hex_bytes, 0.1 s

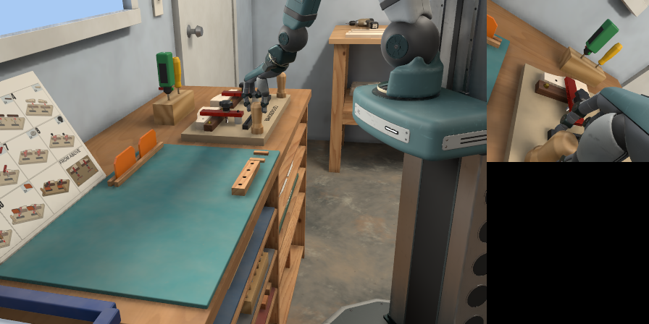R 25 381 1293, -3 100 1, -69 -3 72, 13, tips 5 27 125, 26 65 126, 6 45 69. Base. Camera 1284, -1 39 92, 100 3 0

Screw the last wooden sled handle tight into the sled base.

800800800800800800FFF80E7FF7FF7E980480C800800800800800800
